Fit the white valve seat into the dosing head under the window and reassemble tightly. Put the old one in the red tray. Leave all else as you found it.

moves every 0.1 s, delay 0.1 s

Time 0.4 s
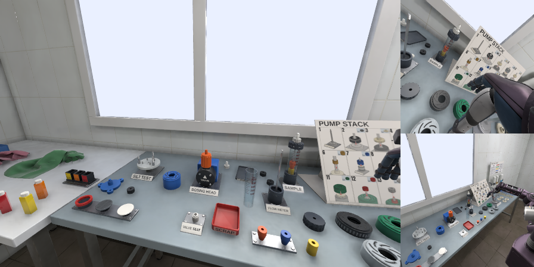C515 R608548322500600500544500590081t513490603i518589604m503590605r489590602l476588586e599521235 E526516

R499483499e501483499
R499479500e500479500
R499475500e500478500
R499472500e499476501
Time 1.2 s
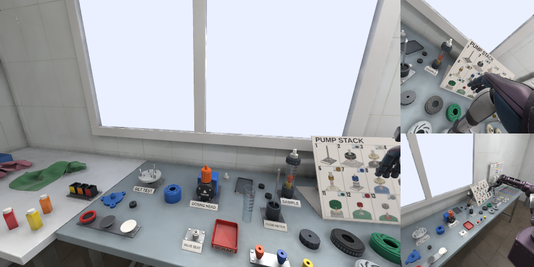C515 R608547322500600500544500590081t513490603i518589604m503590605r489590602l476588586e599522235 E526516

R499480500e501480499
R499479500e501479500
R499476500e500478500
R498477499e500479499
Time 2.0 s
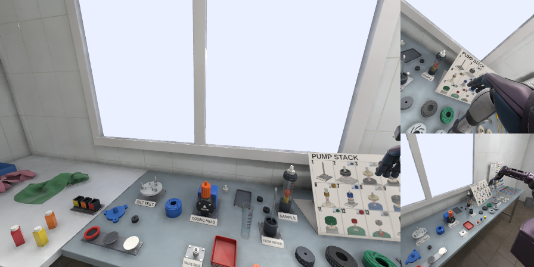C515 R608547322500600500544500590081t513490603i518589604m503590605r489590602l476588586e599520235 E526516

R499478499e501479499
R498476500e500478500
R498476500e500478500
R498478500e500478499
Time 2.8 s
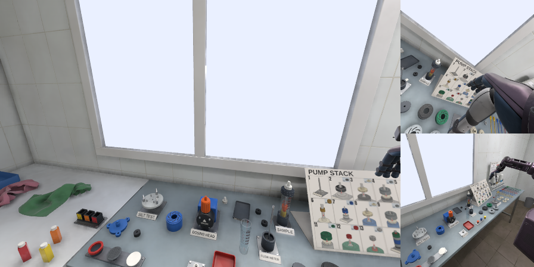C515 R608547322500600500544500590081t513490603i518589604m503590605r489590602l476588586e599521235 E526516

R498478500e500478500
R498478500e500479500
R498478499e500479499
R499479499e501479499
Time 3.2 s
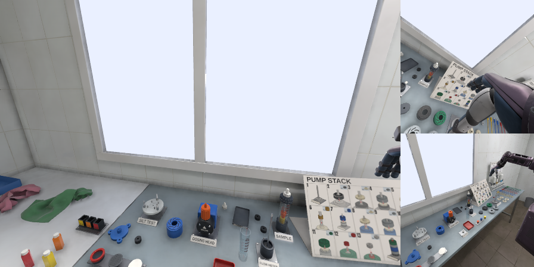C515 R608547322500600500544500590081t513490603i518589604m503590605r489590602l476588586e599521235 E526516

R499478500e501478499
R498479500e501478499
R498482500e502480499
R498485499e502483498
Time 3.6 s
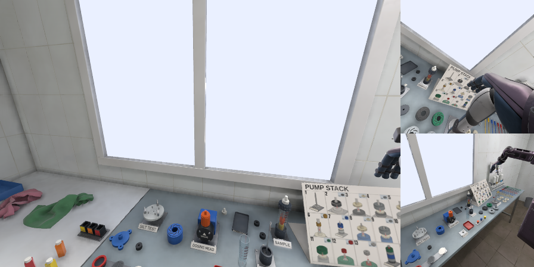C515 R608548322500600500544500590081t513490603i518589604m503590605r489590602l476588586e599521235 E526516

R499490499e501489499
R499494499
R499497500
hold
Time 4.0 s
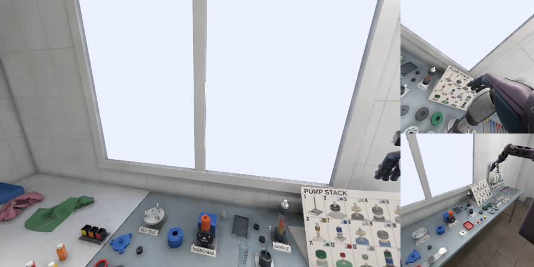C515 R608549322500600500544500590081t513490603i518589604m503590605r489590602l476588586e599521235 E526516

R498499500
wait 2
B501501502
B506507509
B514518522
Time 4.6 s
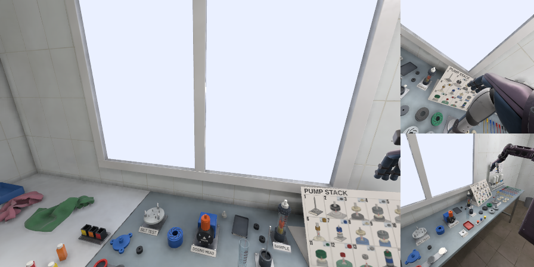C515 R608548322500600500544500590081t513490603i518589604m503590605r489590602l476588586e599521237 E526516

B523530536
B529539548
B534545556
B536549561
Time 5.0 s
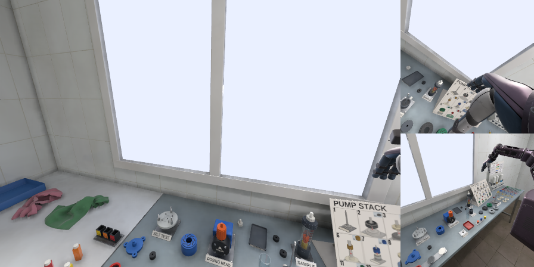C515 R607548322500600500544500590081t513490603i518589604m503590605r489590602l476588586e596520242 E526516

B536550561
B535549560
B532543554
B526534543
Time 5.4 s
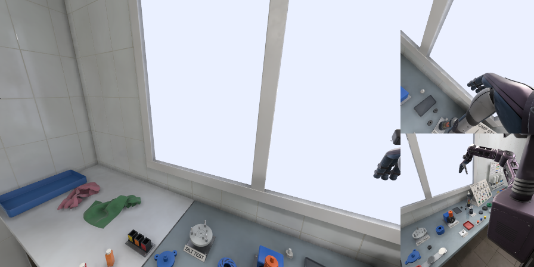C515 R608548322500600500544500590081t513490603i518589604m503590605r489590602l476588586e598520239 E526516

B518524531
B510513517
hold
hold
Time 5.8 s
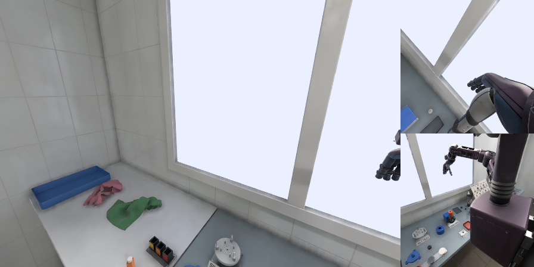C516 R608548321500600499544500590081t513490603i518589604m503590605r489590602l476588586e600520232 E526516

hold
hold
hold
hold
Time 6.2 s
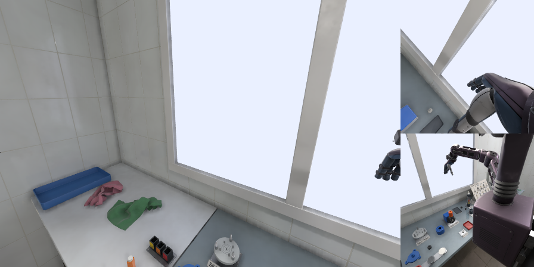C515 R608548322500600500544500590081t513490603i518589604m503590605r489590602l476588586e599521236 E526516

hold
hold
hold
hold
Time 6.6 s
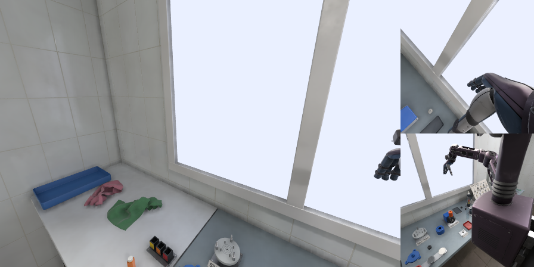C515 R608548322500600500544500590081t513490603i518589604m503590605r489590602l476588586e599521235 E526516

E498502
E482515
E453539
E418568
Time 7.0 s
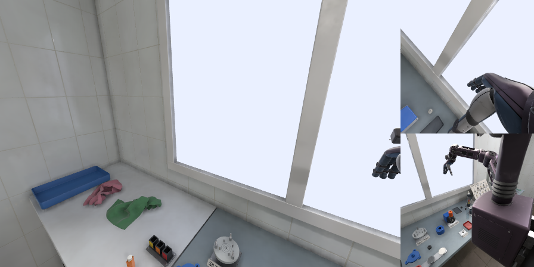C517 R605548326500600500541500591081t513490603i518589604m503590605r489590602l476588586e599520239 E524517

E389591
E375603
E380599
E403581
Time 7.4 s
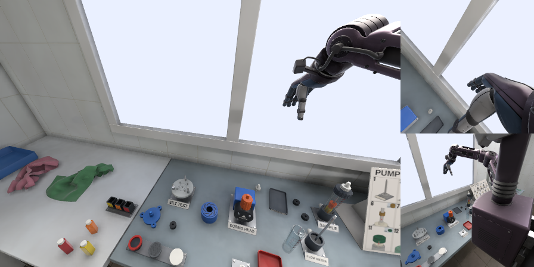C538 R551539364500600500497500600081t513490603i518589604m503590605r489590602l476588586e584512283 E498539

E438552
hold
hold
hold
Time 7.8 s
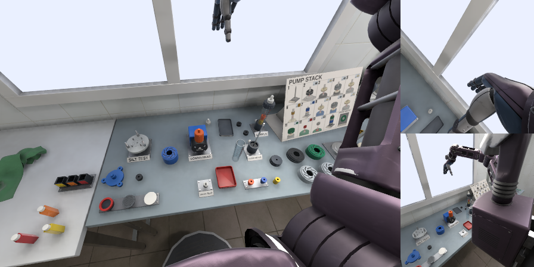C551 R513535376500600500470500595081t513490603i518589604m503590605r489590602l476588586e566507307 E483552

hold
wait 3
Rr500499500
Ri501500500r500485501l500495502
Ri502500500m501500500r500459492l503472506
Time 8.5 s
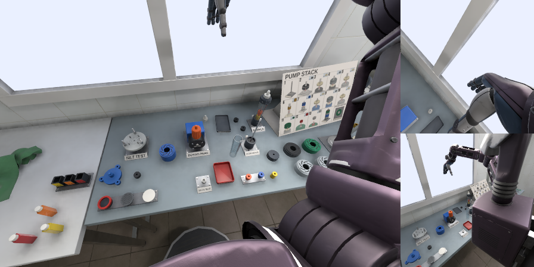C552 R512535376500600500469500595081t513490603i518589604m503590605r489589602l476588586e565507307 E482552

Rm502500500r502448467l506450491
Rr502464457l506453467
Rr501486465l502475462
Rr501498484l501496475
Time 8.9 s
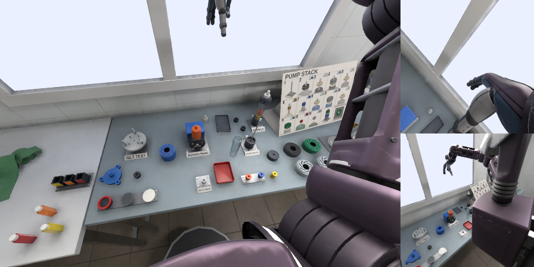C552 R512535376500600500469500595081t513490603i520589604m505590605r491534566l482532567e565507307 E482552

Rl501501492
hold
Rr500500499l500500498e500497498
Re498493496
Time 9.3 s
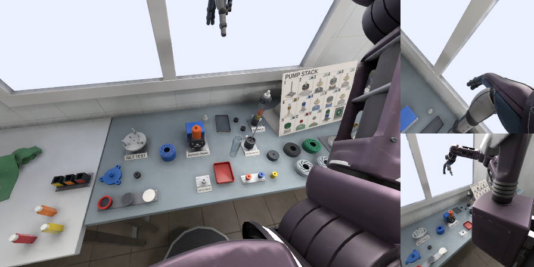C552 R512535376500600500469500595081t513489603i520589604m505590605r492533557l482532552e565507307 E482552

Rt500502501i500498501m500498500r500501499e497491494
R498503495497504505500t500512501i500485501m500488500
R497510490491511512500t500511501i500486501m500488500
R496517487485517519500t500513500i500490500m500488500
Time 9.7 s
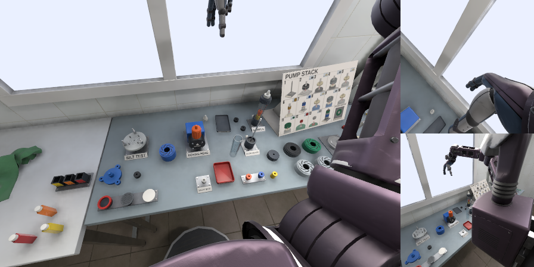C552 R512536375495600497473502596071t513497605i520579606m505582605r492534555l482532551e565504306 E482552

R494521485482521524500t500506501i500501500m500497500e516510499
R491522486480524526500t500502500i501500500m500499500
R489522487478526526500t500509500i500497500m500496500e517519503
R488521489477526525500t501526496i499488499m500488498r500500498l501500498e516522505
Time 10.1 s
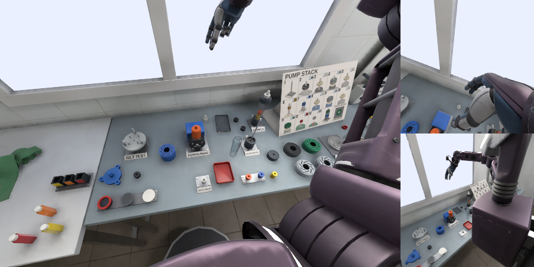C552 R507545369454586478503527596056t513506605i520574606m505575605r492534555l482532550e572511306 E482552

R487521491477527525500t500499500i500501500m500499500r499500500l500500499
R486520493477527524500t500492500i500501500m500501500r500500501
R486519494477527523500r500500501
R486518495476527522500
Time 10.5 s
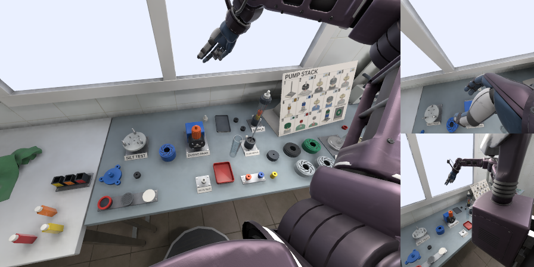C552 R500553366420556478521560577051t513508605i520572606m505572605r492534555l482532550e577518307 E482552

R486517497475528522500
R487517498475528521500
R487516498475528521500
R488514498475528520500
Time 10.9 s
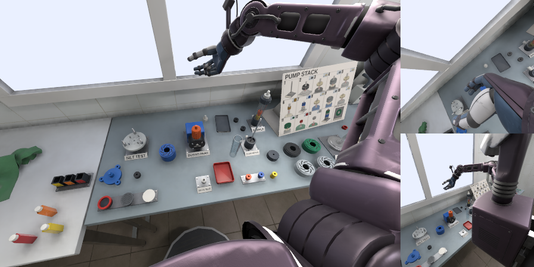C552 R495558366404528496523586546053t513507605i520572606m505572605r492534555l482532550e579522308 E482552

R488514499474528520500e504512502
R488513499474527519500e502511503
R488512500474528520500e499503502
R490511500474528519500e494493501
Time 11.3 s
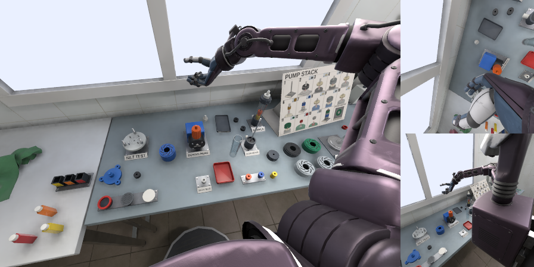C552 R491563367404505529506600505053t513507605i520572606m505572605r492534555l482532550e580526309 E482552

R491511499474528519500e490487501
R491511499474528519500
R492510499474529519500
R494508499480522515500
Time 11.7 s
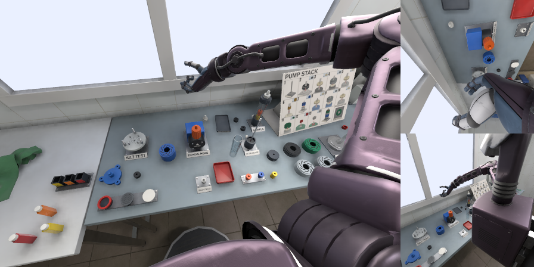C552 R488568369423498564474593472053t513507605i520572606m505572605r492534555l482532550e576521310 E482552

R497504499488513509500
R498502499493507505500
R499501499495506503500
R498502499495506503500
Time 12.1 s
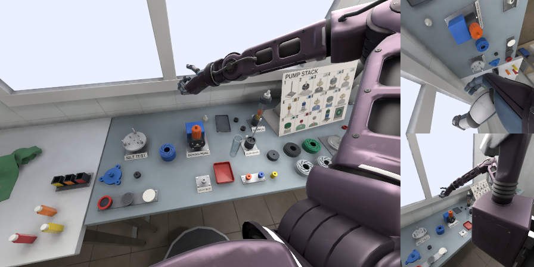C552 R487570369437501578457582463053t513507605i520572606m505572605r492534555l482532550e571516310 E482552

R498501499495506503500
R498502498495505503500e502504501
R499501498496506503500
R499502498496506504500
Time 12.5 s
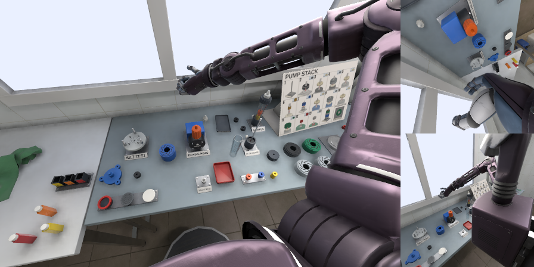C552 R487571369443504582450578461053t513507605i520572606m505572605r492534555l482532550e570515310 E482552

R498501499495506504500
R497503499491511507500
R497506499484520513500
R497509499478527518500
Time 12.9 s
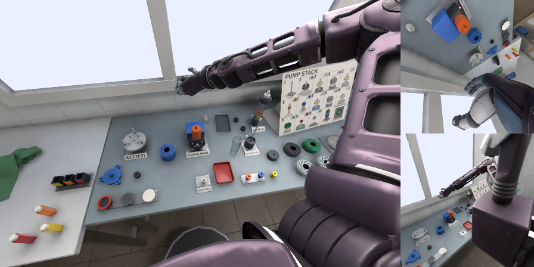C552 R487572370458511590435565462053t513507605i520572606m505572605r492534555l482532550e569516311 E482552

R497510499477530520500e500517509
R498510498478531520500e506527510
R501511498478531520500e505531510
R502511497479531520500e500525509
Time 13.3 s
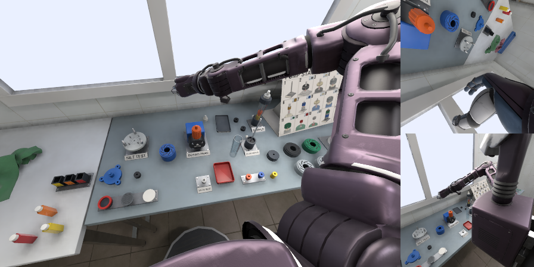C552 R488578370493534594407533481053t513507605i520572606m505572605r492534555l482532550e569525315 E482552

R501511496480532520500
R501511495481533520500
R501511495483533520500
R502511495485534520500
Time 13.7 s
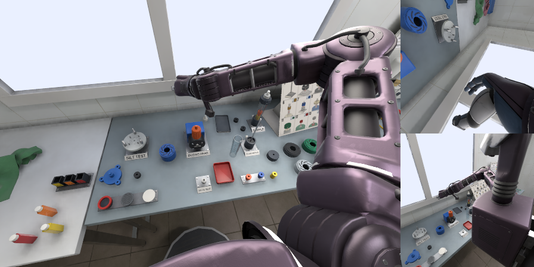C552 R490584368519560578402505521053t513507605i520572606m505572605r492534555l482532550e566533319 E482552

R503512495486535521500e489512507
R504512494487535521500e487506506
R504512492488535520500e485506506
R503513491489536520500e483497505
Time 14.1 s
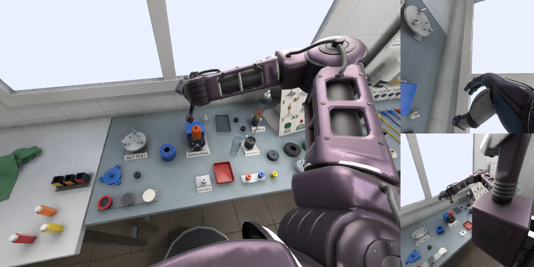C552 R492589365531580551426487566053t513507605i520572606m505572605r492534555l482532550e560536322 E482552

R504514490490537520500e477488504
R504512489491537519500e475479502
R504512487492538519500e474479501
R504513486493539518500e473478499
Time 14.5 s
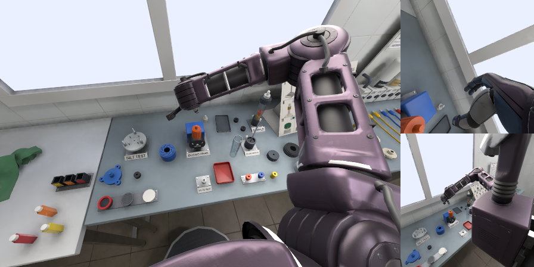C552 R494596360526594523474484595053t513507605i520572606m505572605r492534555l482532550e551530323 E482552

R504513486494539517500e472477497
R505513485494539516500e472479496
R505512484495539515500e472480495
R504511485496537513500e474482494
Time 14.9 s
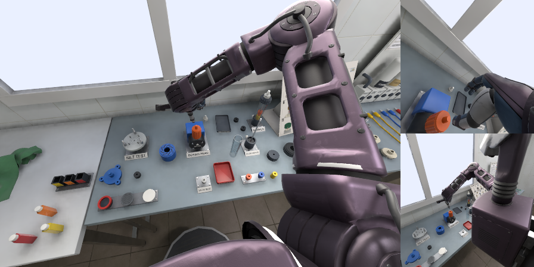C552 R496601354513599506524491597053t513507605i520572606m505572605r492534555l482532550e542524322 E482552

R503508487497532511500e483492497
R502505490498523507500e494500500
R501503494499511503500e499502501
R500501498500503501500
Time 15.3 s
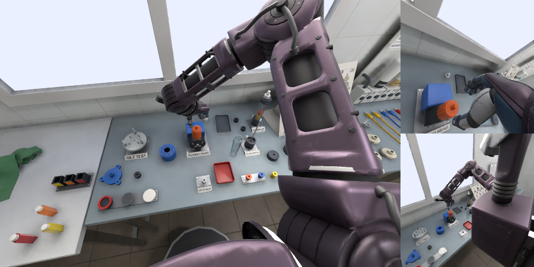C552 R497604350501600500560500580053t513507605i520572606m505572605r492534555l482532550e535520321 E482552

hold
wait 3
R499499498
hold
R498499498
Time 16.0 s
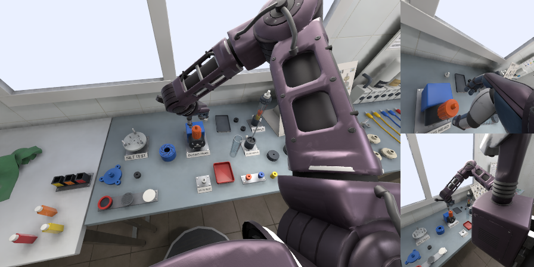C552 R496604350500600500561500579053t513507605i520572606m505572605r492534555l482532550e535520321 E482552

hold
hold
hold
R500507498500512500500e484500499
R500514498500524500500e475505500
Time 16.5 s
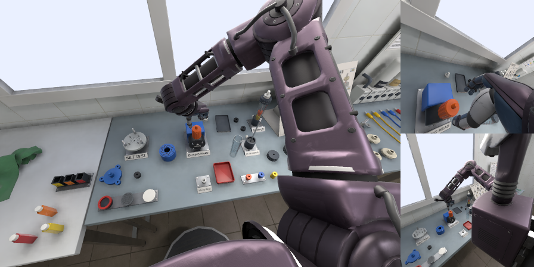C552 R496604350500600500561500579053t513507605i520572606m505572605r492534555l482532550e535520321 E482552

R498517499500530500500e475514503
R498517500500530500500
R499517499500530500500e482520504
R500517498500530500500e479516501
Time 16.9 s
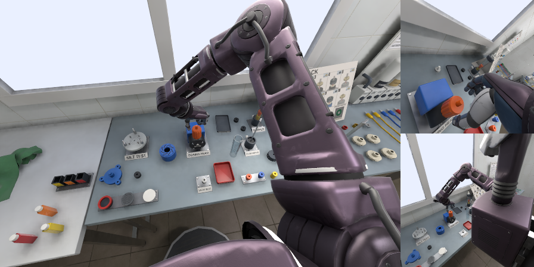C552 R496611350500600500586500551053t513507605i520572606m505572605r492534555l482532550e526525322 E482552

R499516498500529500500e479515500
R499515499500527500500e481514499
R499509499500517500500
hold
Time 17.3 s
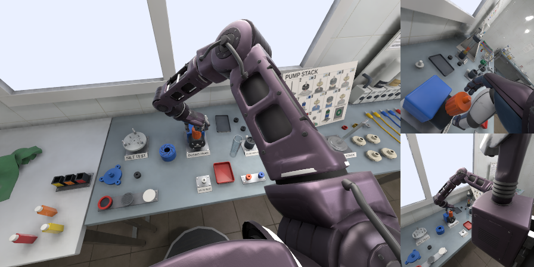C552 R496618350500600500599500512053t513507605i520572606m505572605r492534555l482532550e518531322 E482552

hold
hold
hold
R500500500501500499500t500505500i500496500m500495500
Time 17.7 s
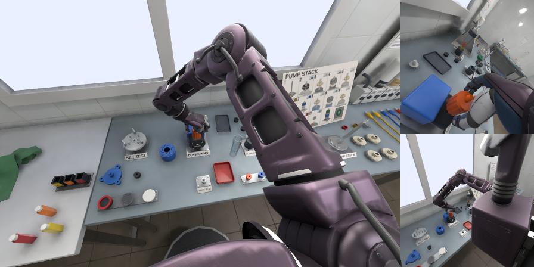C552 R496618350499600500600501507053t513507605i520572606m505572605r492534555l482532550e517532322 E482552

hold
R500500500t500505500i500496500m500495500
Rt500504500i500495500m500495500
R500499499500499500500t500504500i500495500m500495500
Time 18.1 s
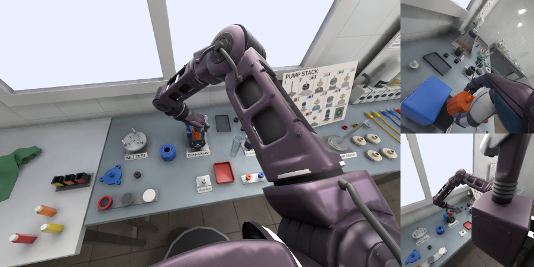C552 R496618350500600500600500507043t513512605i520567606m505566605r492534555l482532550e517532322 E482552

Rt500504500i500495500m500495500
Rt500504500i500494500m500495500
Rt499499500i500497500m500501500
R499500498t500514497i500493498m500494498r500500499
R499500498500499500500t502530491i499486496m500487495r500500497l501501498
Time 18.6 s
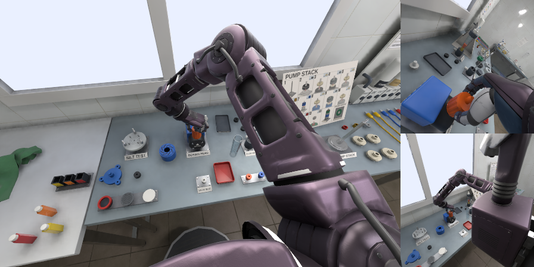C552 R497618350500600500600500508036t513513605i520562606m505562605r492534555l482532550e517532322 E482552

R499499498500496500500t504539484i498481494m499481493
R499499498500494500500i498480494l501501498
R500499499500492500500t503538484i497479493m500481493r500500498l500500498
R500499499501490500500i497478493r500500498l500500498
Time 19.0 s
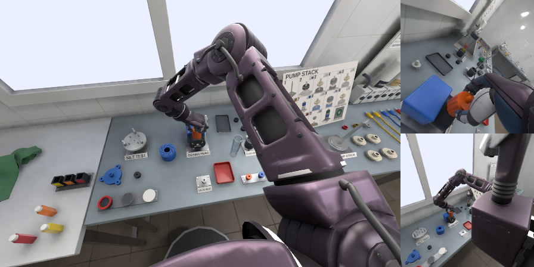C552 R496619350500600500599500512032t515517604i520562605m504560605r492534553l483533547e517531322 E482552

R500499499501489500500t501538484r500500498l500500498
R499499499500488499500
R499499500500487499500m500483493r500500498l500501498
R499499500500487500500t496538483r500500498
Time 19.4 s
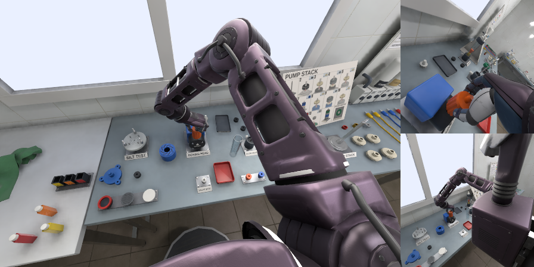C552 R497619350500600500597500526032t518516604i519562605m504559605r492534550l482533545e518530322 E482552

R499499501500486500500
R499499501500485500500
R499499501500482500500t495538484r500501499l500501499e511498502
R498499501500480500500e517501504
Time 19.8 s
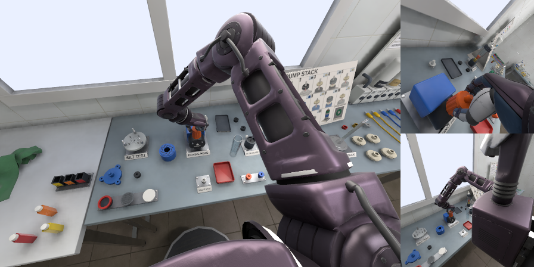C552 R497619350501600500589500546031t519517604i518562605m504558604r492534549l482534544e521528322 E482552

R498499501500477500500e519501504
R498499501501477500500t493538484r499501499
R498499501501484500500
hold
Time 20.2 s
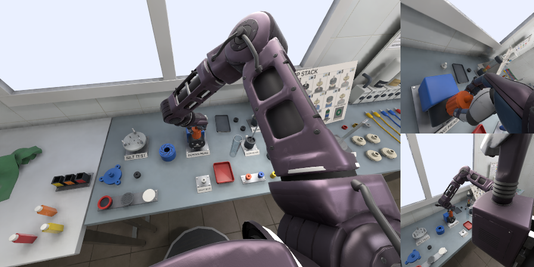C552 R496619350500600501572499570031t512517604i519562605m504560605r492535547l482535543e526527323 E482552

Rt501530490i499483496m501485495r500501499
R500499498t504526492i498485496m501486495
Rt507530490i498484496m500484495
Rt508534487i497482494m499483493
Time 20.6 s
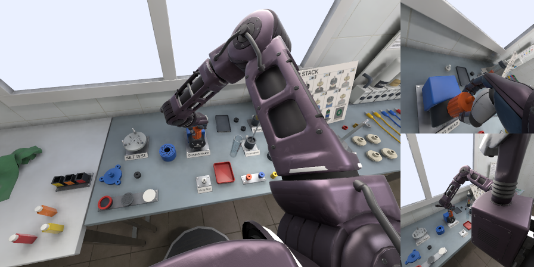C552 R497619350501600501570499571031t506517604i521560605m505561605r491536547l482535543e526527323 E482552

R499499498500497500500t507527492i497486497m500486496
R500499499500486500500t507521495i497489498m500489497
R500499500499473500500t507519496i497490498m500490497e524501503
R499500500499459500500t506518496m500491497e543509505
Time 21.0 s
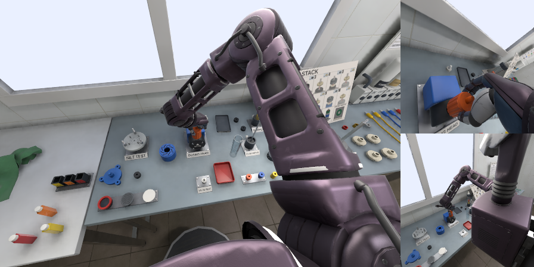C552 R497618350501600501564499577032t508516604i521561606m506561605r491536547l482535543e527527323 E482552

R498500500499450500500t504517497i498491498m500492498e560519504
R498500500500445501500t503516497m500494498e570528500
R497500499500445501500t503518496m500493498e570533494
R497499499500445500500t503520496i499490498m500492498e564532488
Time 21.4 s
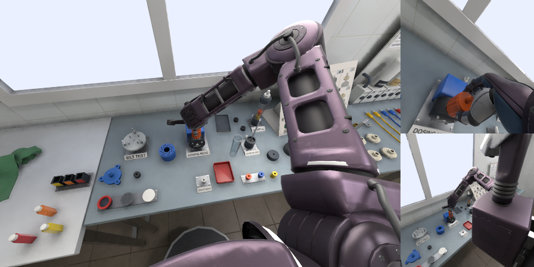C552 R496618351501600500505500600033t511515605i520561606m505560605r491536547l482535543e549533324 E482552

R497499499500446500500t503517496i499491498m500494498e549524486
R498500498500449500500t504519496m500493498e533510488
R498500497500451500500t503517496i499492498m500494498
R497500497500459500500t503518496i499490498m500493498
